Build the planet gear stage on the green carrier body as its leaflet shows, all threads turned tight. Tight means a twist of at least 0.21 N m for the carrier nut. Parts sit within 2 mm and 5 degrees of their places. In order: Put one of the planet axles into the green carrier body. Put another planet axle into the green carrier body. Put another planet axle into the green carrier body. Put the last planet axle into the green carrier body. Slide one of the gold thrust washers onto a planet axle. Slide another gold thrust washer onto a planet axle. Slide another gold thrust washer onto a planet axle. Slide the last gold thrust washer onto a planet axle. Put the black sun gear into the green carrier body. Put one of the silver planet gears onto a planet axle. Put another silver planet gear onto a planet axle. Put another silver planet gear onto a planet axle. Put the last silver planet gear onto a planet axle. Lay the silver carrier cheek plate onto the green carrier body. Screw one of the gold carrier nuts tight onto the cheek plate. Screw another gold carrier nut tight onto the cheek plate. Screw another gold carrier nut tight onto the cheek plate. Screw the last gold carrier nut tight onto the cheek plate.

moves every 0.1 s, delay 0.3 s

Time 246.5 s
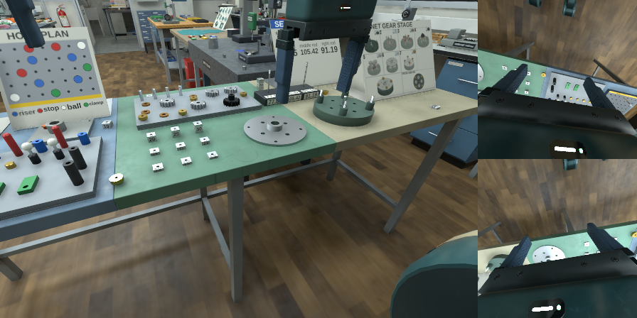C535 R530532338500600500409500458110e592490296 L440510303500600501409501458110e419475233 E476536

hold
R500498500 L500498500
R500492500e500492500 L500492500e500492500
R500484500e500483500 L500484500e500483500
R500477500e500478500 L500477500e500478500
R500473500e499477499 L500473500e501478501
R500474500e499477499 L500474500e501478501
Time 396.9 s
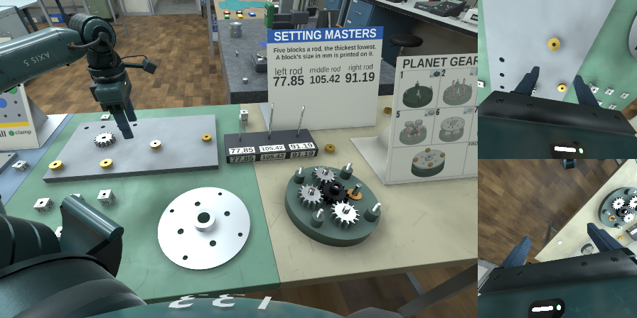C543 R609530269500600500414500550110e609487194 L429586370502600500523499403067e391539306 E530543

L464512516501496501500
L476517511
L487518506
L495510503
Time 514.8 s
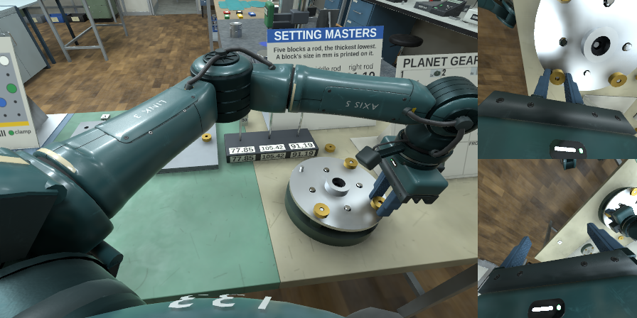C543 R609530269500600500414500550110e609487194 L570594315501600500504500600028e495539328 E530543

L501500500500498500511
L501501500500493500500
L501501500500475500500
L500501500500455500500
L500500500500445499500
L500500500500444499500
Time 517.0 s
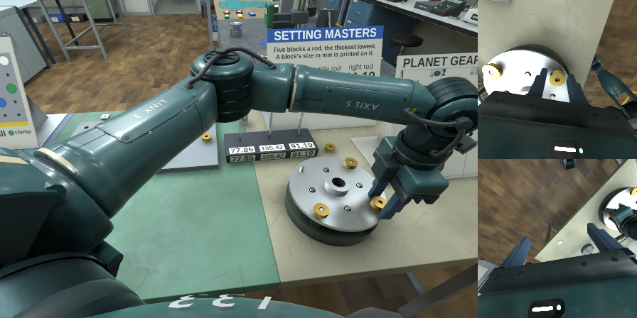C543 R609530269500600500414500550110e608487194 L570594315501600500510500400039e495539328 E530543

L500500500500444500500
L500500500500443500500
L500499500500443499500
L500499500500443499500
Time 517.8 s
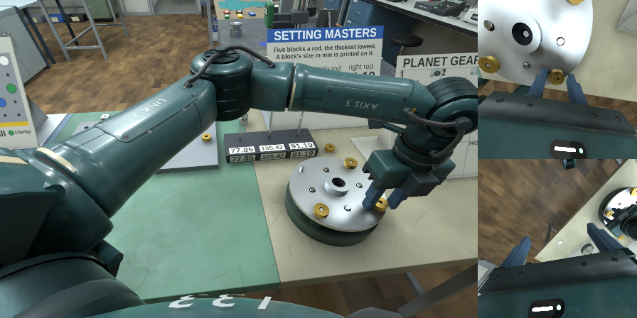C543 R609530269500600500414500550110e609487194 L570594315502600501598498519039e495538328 E530543

L500500500500465500500
L500500500500489500500
L500500500500519500500
L501500500500541500500
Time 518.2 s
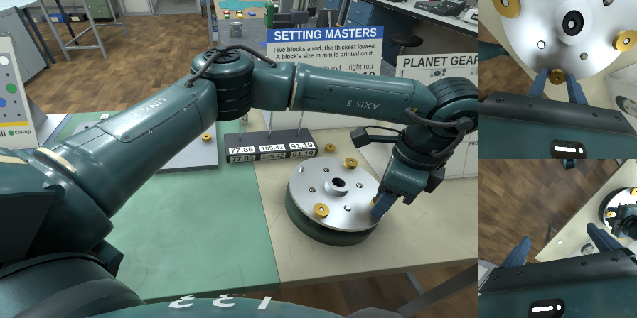C543 R609530269500600500414500550110e609487194 L570594315501600501553499585038e495538328 E530543

L501500501500552500500
L501500501500555500500
L501500501500555500500
L501500501500554500500
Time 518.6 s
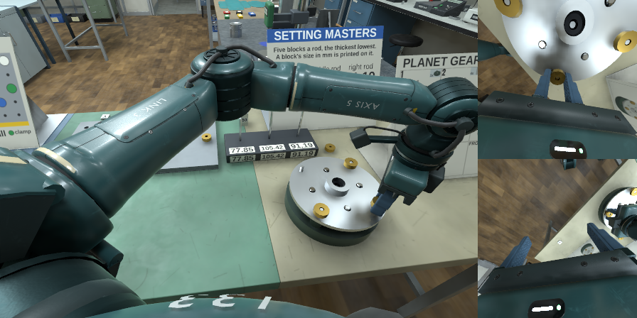C543 R609530269500600500414500550110e609487194 L570594315501600500566499575026e495538328 E530543

L501500501500554500500
L501500501500554501500
L501500501501554501500
L502500501501554500500
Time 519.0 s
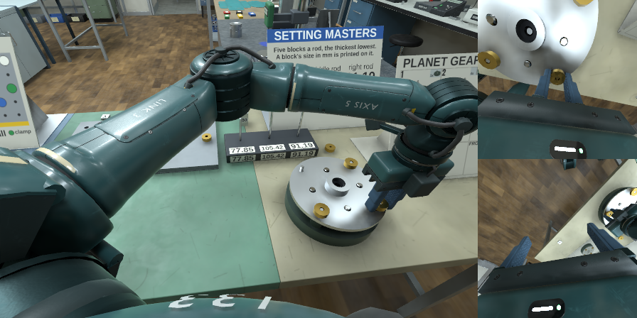C543 R609530269500600500414500550110e609487194 L570594315501600500600499506026e495538329 E530543

L502500501500555500500
L502500501500555500500
L502500501501554500500
L502500501501554500500
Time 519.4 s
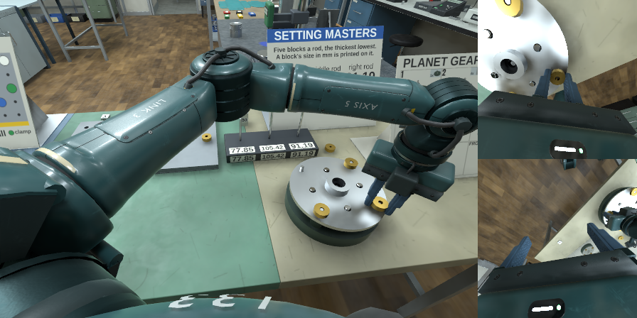C543 R609530269500600500414500550110e609487194 L569594315501600500575499434026e495538329 E530543

L502500500501555500500
L502500500501554500500
L503500500500554500500
L502500500500555500500
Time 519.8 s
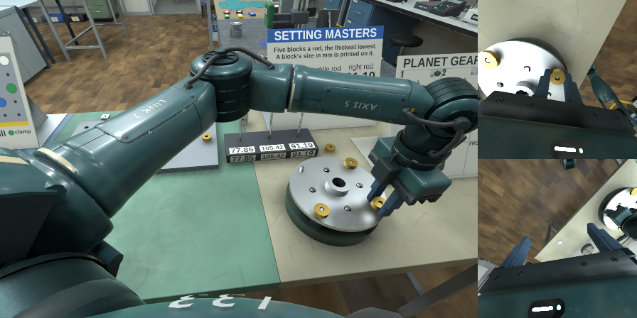C543 R609530269500600500414500550110e609487194 L569594315501600500506500400026e495539329 E530543

L502500500501555500500
L502500499500554500500
L502500499500554500500
L502500499500555500500
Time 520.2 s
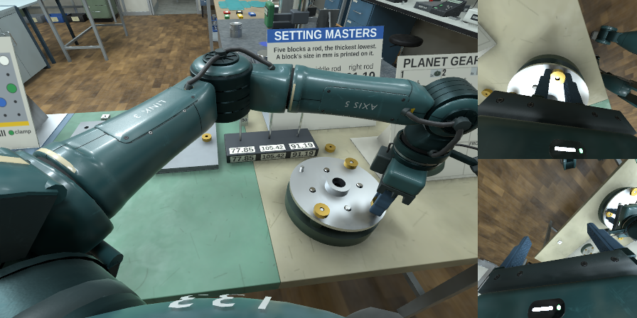C543 R609530269500600500414500550110e609487194 L570594315501600500434501425026e495539329 E530543

L502500499500555500500
L502500499500554500500
L501500499500554500500
L501500499501555500500
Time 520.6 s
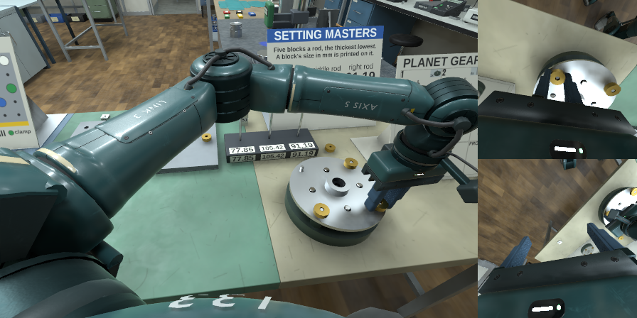C543 R609530269500600500414500550110e609487194 L570594315501600500400501494026e495539328 E530543

L501500499501555501500
L501500499501554501500
L501500499500554501500
L501500500500550501500
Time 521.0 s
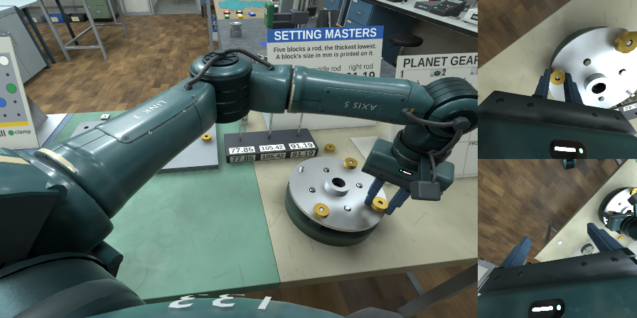C543 R609530269500600500414500550110e609487194 L570594315502600500425501566026e495539329 E530543

L500500500501532500500
L500500500501513500500
hold
hold
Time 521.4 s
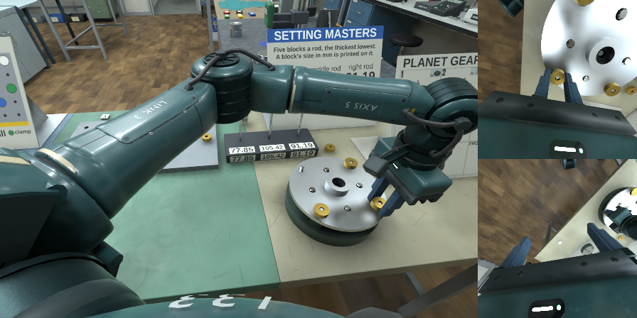C543 R609530269500600500414500550110e609487194 L570594315501600500492500600026e495539328 E530543

L501500500500499500512
L500500500500495500500
L500500500501477500500
L500500500500458500500
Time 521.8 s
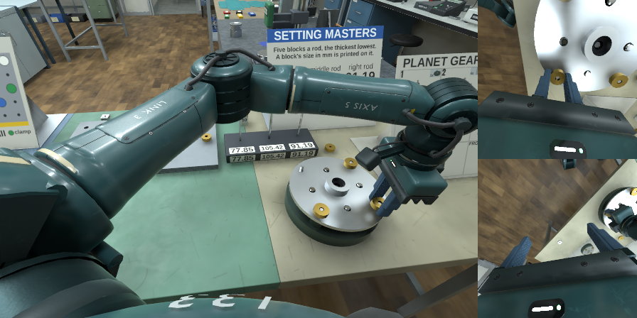C543 R609530269500600500414500550110e609487194 L570594315501600500503500600026e495539328 E530543

L500500500500449500500
L500500500500447500500
L500501500500447500500
L500500500500447499500
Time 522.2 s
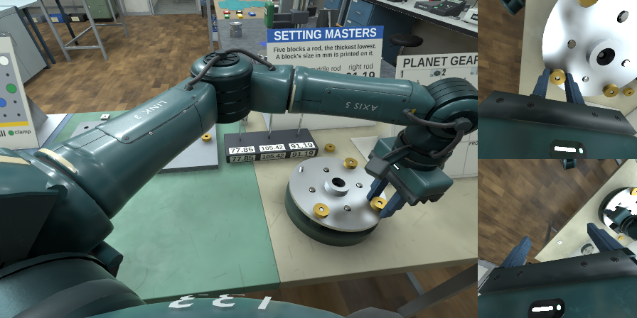C543 R609530269500600500414500550110e608487194 L570594315501600500471500596035e495539328 E530543

L500500500500447499500
L500500500500447500500
L500500500500447500500
L500500500500447500500
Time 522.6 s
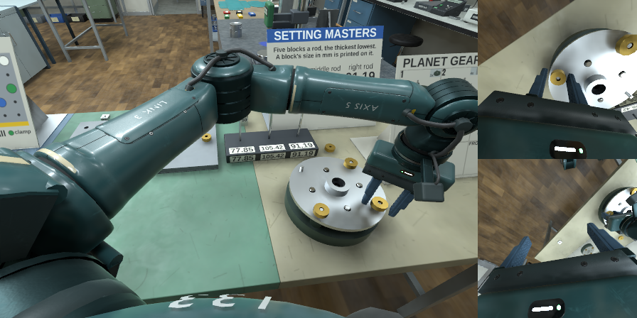C543 R609530269500600500414500550110e608487194 L570594315501600500412501548038e495539328 E530543

L500500500500447499500
L500500500500447499500
L500500500500447500500
L500500500500447500500
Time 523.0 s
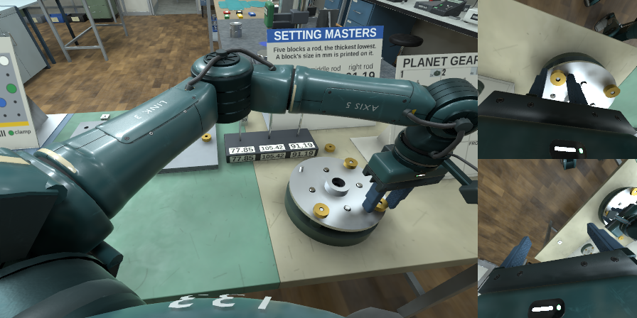C543 R609530269500600500414500550110e608487194 L570594315501600500404501472038e495539328 E530543

L500500500500448499500
L500500500500448499500
L500500500500447500500
L500500500500447500500
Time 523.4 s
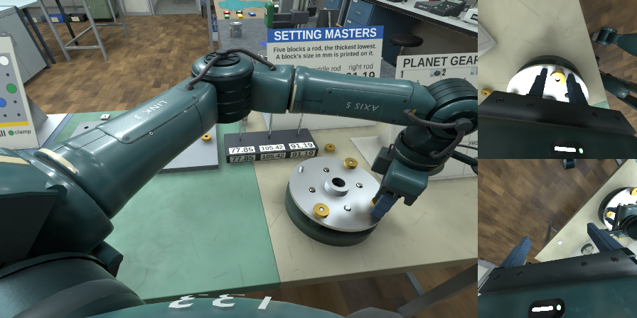C543 R609530269500600500414500550110e608487194 L570594315501600500451501413038e495539328 E530543

L500500500500447499500
L500500500500447499500
L500500500500447500500
L500500500500447500500
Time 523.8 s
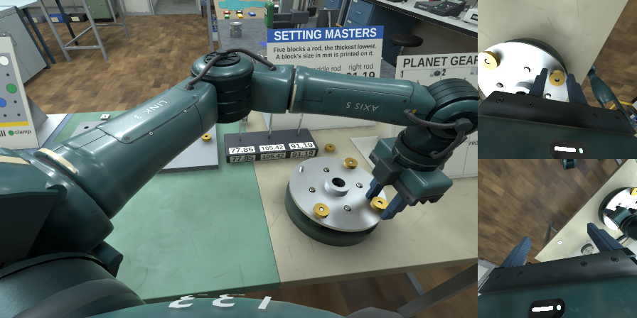C543 R609530269500600500414500550110e608487194 L570594315501600500526500404038e495539328 E530543

L500500500500447499500
L500500500500447499500
L500500500499447500500
L500500500499447500500
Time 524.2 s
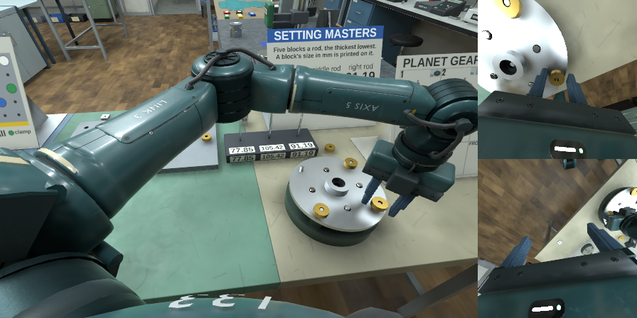C543 R609530269500600500414500550110e608487194 L570594315501600501587499450038e495539328 E530543

L500500500500447500500
L500500500500450500480
L500500500500468500500
L500500500500490500500
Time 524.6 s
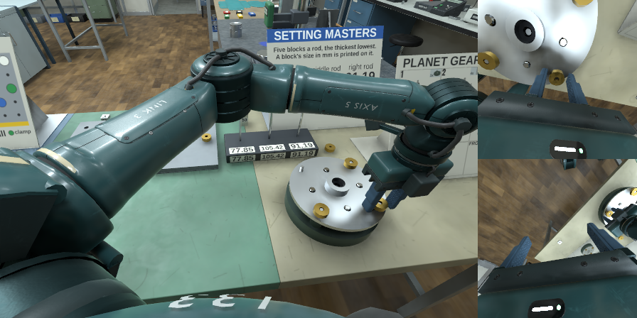C543 R609530269500600500414500550110e608487194 L570594315501600500597499525038e495539328 E530543

L501500500500518500500
L501500500500541500500
L501500500500552500500
L501500500500555500500
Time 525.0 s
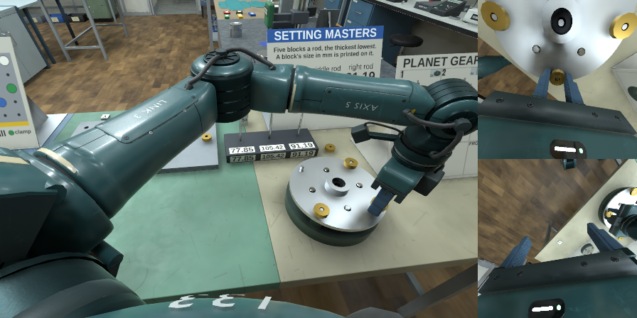C543 R609530269500600500414500550110e609487194 L570594315501600500574499567027e495539328 E530543

L501500500500555500500
L501500500500554500500
L501500500500554500500
L502500500500555500500
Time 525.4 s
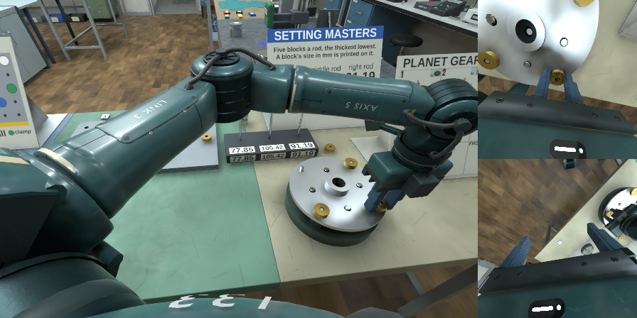C543 R609530269500600500414500550110e609487194 L570594315501600500600499506027e495539328 E530543

L502500500500555500500
L502500500501554500500
L502500500501554500500
L502500500500555500500
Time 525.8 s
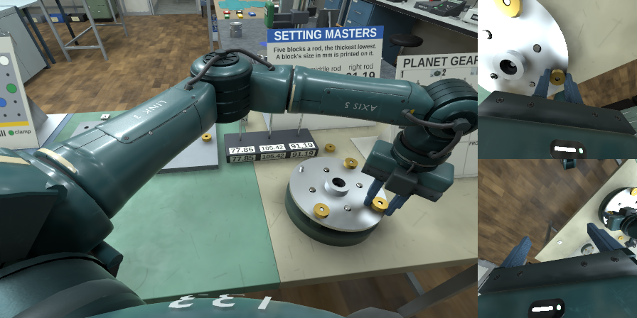C543 R609530269500600500414500550110e609487194 L570594315501600500575499434027e495539328 E530543

L502500500500555500500
L502500500500555500500
L502500500500554500500
L502500500500554500500
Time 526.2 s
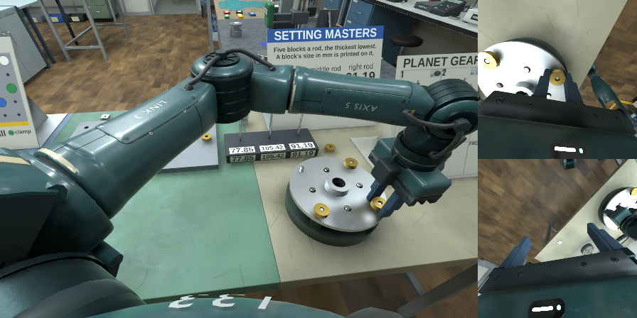C543 R609530269500600500414500550110e609487194 L570594315501600500506500400027e495539328 E530543

L502500500500555500500
L502500500500555500500
L502500500500555500500
L502500500500554500500
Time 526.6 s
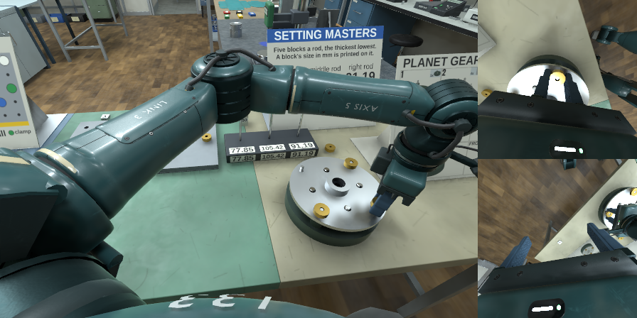C543 R609530269500600500414500550110e609487194 L570594315501600500434501425027e495539328 E530543

L502500500500554500500
L501500500500554501500
L501500500500555501500
L501500500500555501500
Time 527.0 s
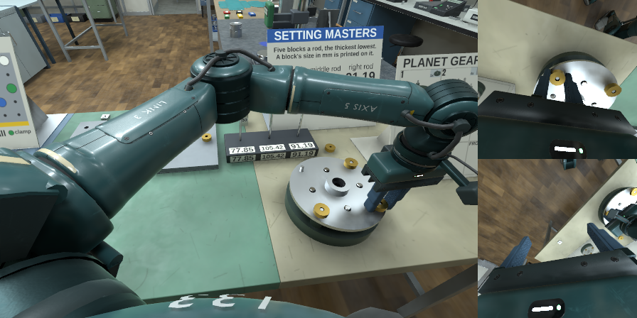C543 R609530269500600500414500550110e609487194 L570594315501600501400501494027e495539329 E530543

L501500500500554500500
L501500500500555500500
L501500500501555500500
L501500500501551500500
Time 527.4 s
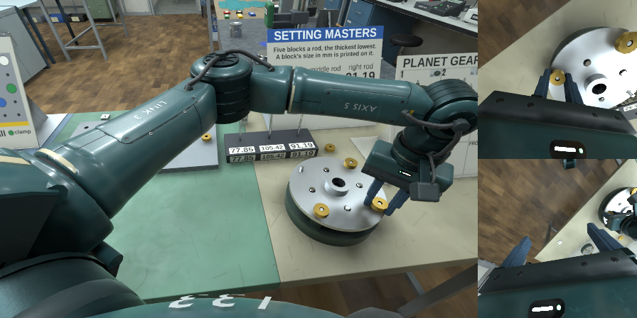C543 R609530269500600500414500550110e609487194 L570594315501600500425501566027e495539328 E530543

L501500500500533500500
hold
hold
hold
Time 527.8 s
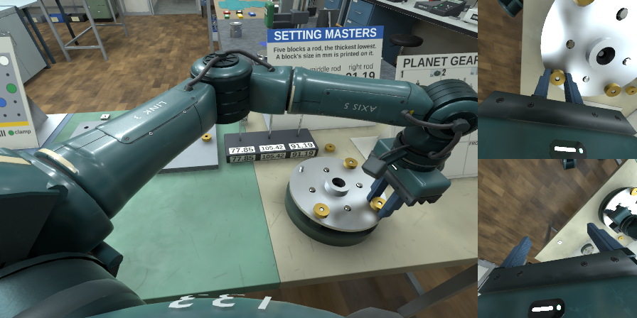C543 R609530269500600500414500550110e609487194 L570595315501600500493500600027e495539329 E530543

L501500500500500500511
L501500500500495500500
L501500500500475500500
L500500500500455500500
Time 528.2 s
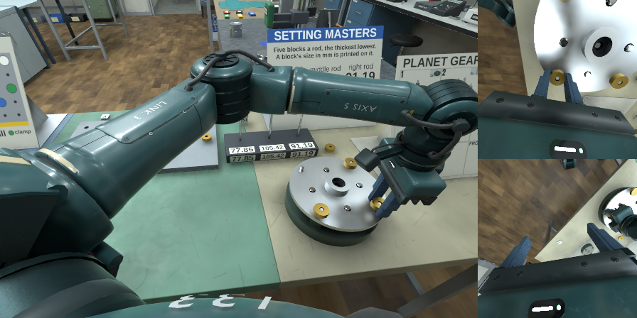C543 R609530269500600500414500550110e609487194 L570595315501600500503500600027e495540329 E530543

L500500500500446500500
L500500500500444500500
L500500500500443500500
L499500500500443499500
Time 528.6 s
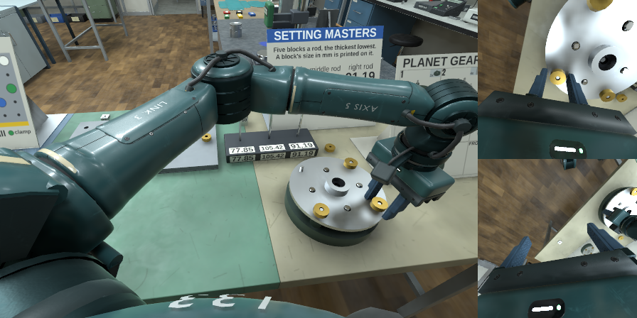C543 R609530269500600500414500550110e609487194 L570594315501600500460500591038e495539328 E530543

L499500500500444499500
L500500500500443500500
L501500500500443500500
L500500500500444499500
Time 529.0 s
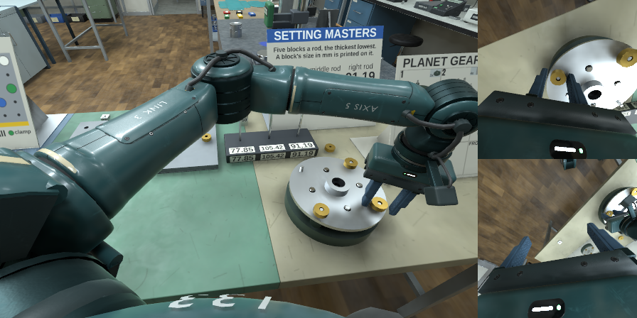C543 R609530269500600500414500550110e608487194 L570594315501600500405501532038e495539328 E530543

L500500500500444499500
L500500500500443499500
L500500499499443500500
L500500500499443500500
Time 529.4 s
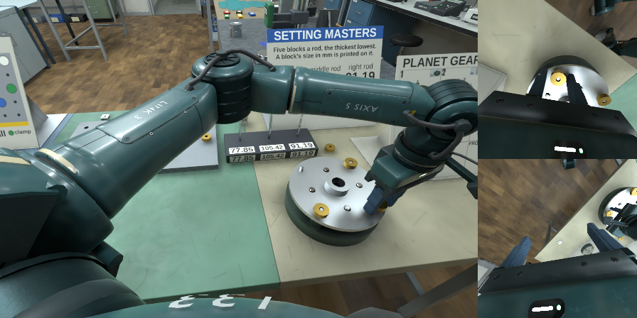C543 R609530269500600500414500550110e608487194 L570594315501600501413501451038e495539328 E530543

L500500500500443499500
L500500500501443499500
L500500500500443500500
L500500500499443500500
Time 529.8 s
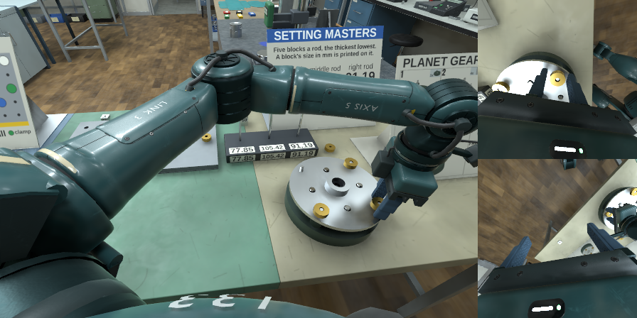C543 R609530269500600500414500550110e609487194 L570594315501600500478500402038e495539328 E530543

L500500500500444500500
L500500500500444500500
L500500500500443499500
L500500500500443499500
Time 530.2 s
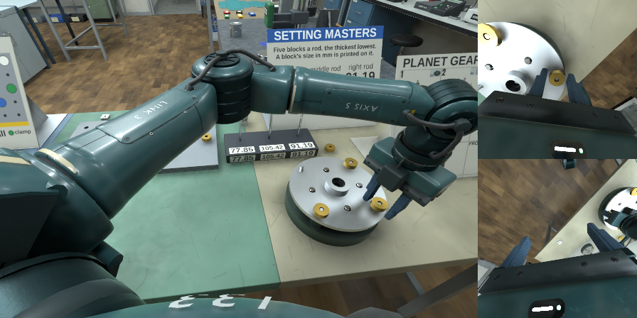C543 R609530269500600500414500550110e608487194 L570594315501600500558499418038e495539328 E530543

L500500500500443500500
L500500500500443500500
L500500500500443500500
L500500500500444500500
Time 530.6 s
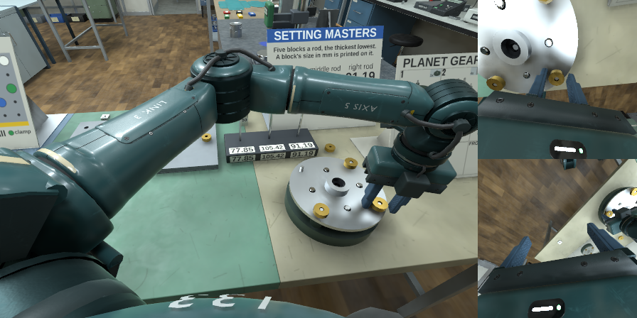C543 R609530269500600500414500550110e609487194 L570594315502600500599499488038e495539328 E530543

L500500500500443499500
L500500500500447499480
L500500500500465500500
L500500500499489500500
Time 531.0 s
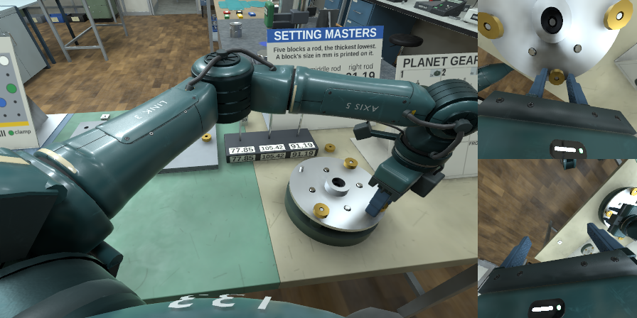C543 R609530269500600500414500550110e609487194 L570595315501600500576499566038e495539328 E530543

L500500501500518500500
L500500501500541500500
L500500501500552500500
L500500501501554500490
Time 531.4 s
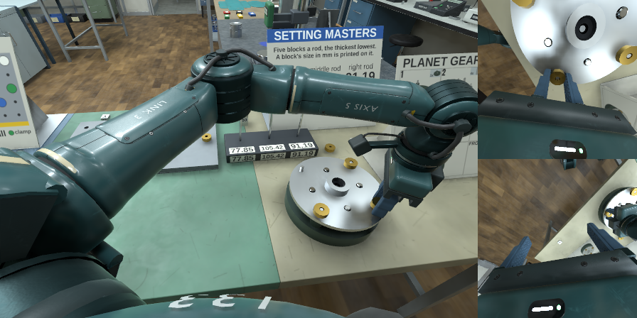C543 R609530269500600500414500550110e608487194 L570595315501600500547499588027e495539328 E530543

L501500501501554500500
L501500501501553501500
L501500501501553501500
L501500502501554500500
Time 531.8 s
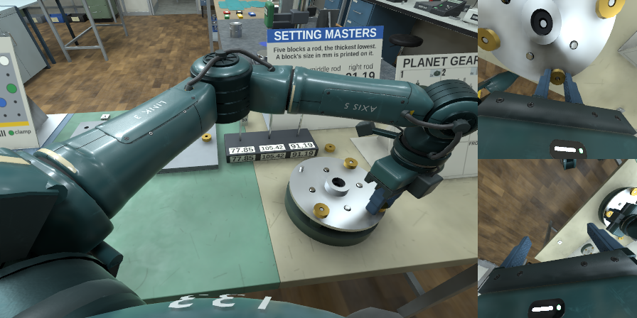C543 R609530269500600500414500550110e609487194 L570595314501600500594499533026e495539329 E530543

L502500501500554500500
L502500501500554500500
L502500501501554500500
L502500501501554500500
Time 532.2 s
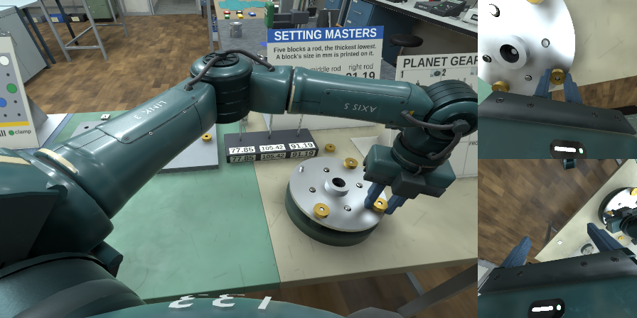C543 R609530269500600500414500550110e609487194 L569595315501600500590499457026e495539329 E530543

L502500501501553500500
L503500501501553500500
L503500500501553500500
L503500500501554500500
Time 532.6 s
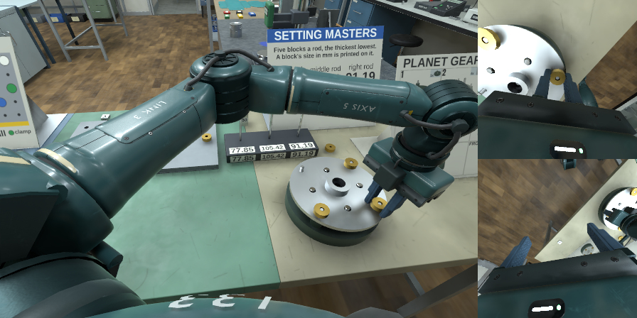C543 R609530269500600500414500550110e609487194 L569595315501600500533499406026e495539329 E530543

L503500500501554500500
L503500500501554500500
L503500499501554500500
L503500499500554500500
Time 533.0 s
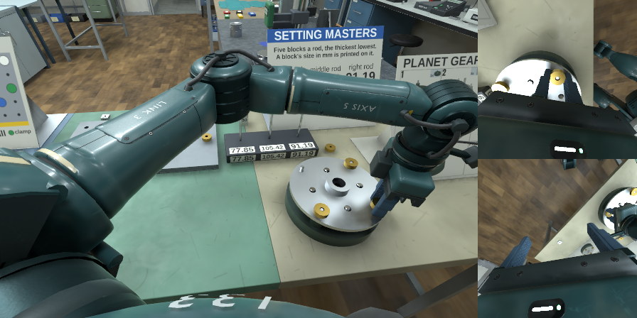C543 R609530269500600500414500550110e609487194 L569595315501600500457500410026e495539329 E530543

L502500499500554500500
L502500499500554500500
L502500499500554500500
L502500499500554500500
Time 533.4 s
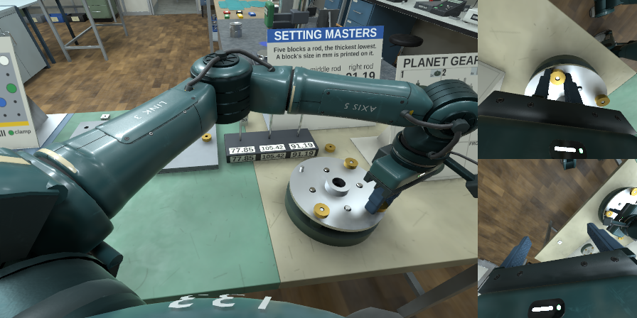C543 R609530269500600500414500550110e609487194 L570595315501600500406501466026e495539328 E530543

L501500499500554500500
L501500499500554500500
L501500499501553501500
L501500499501553501500
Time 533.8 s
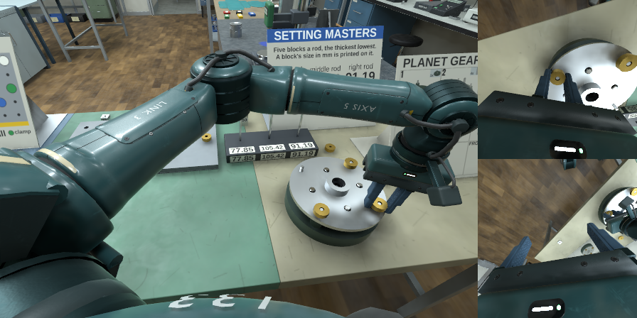C543 R609530269500600500414500550110e609487194 L570595315501600500410501543026e495540329 E530543

L500500499501554501500
L500500499501550501500
L500500500501531500500
L500500500501512500500
